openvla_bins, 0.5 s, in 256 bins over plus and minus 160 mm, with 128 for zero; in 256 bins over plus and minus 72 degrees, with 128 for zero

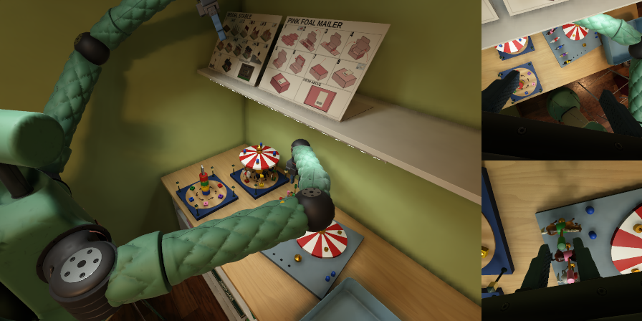R 280 114 1243, 3 82 58, 71 39 -59, 32. L -61 -420 830, 36 82 43, 5 45 -89, 110. Base. Camera 968, -4 -82 -58

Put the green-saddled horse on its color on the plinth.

129 140 138 128 129 127 73 128 128 129 128 128 128 255 128 128 128
